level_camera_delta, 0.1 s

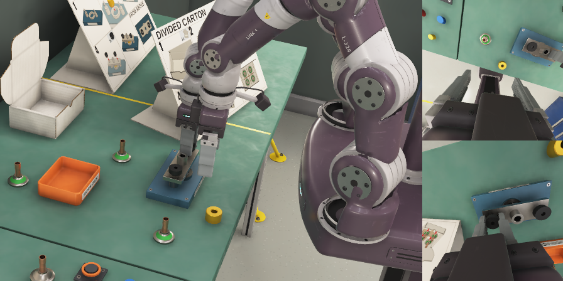R 54 880 1392, 0 100 1, -28 1 -96, 28. L 88 758 1170, 0 100 -1, 13 1 99, 94. Base. Camera 948, 6 52 85, 99 -12 0

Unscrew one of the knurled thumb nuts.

R503500498500500499511 L500500500 B500500500
